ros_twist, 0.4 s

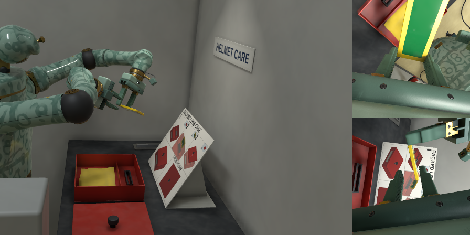R 454 112 324, 59 63 -51, 35 37 86, 30. L 476 207 291, -33 -36 -87, -60 -63 49, 50. Base. Camera 531 -1320 704, 10 95 -28, 99 -8 9

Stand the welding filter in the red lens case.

right_twist: {linear: {x: 0.077, y: 0.068, z: -0.045}, angular: {x: 0.00, y: 0.00, z: 0.00}}
right_gripper: {position: 0.030}
left_twist: {linear: {x: 0.001, y: 0.000, z: 0.001}, angular: {x: -0.02, y: -0.01, z: 0.00}}
left_gripper: {position: 0.030}
cmd_vel: {linear: {x: 0.000, y: 0.000}, angular: {z: 0.000}}
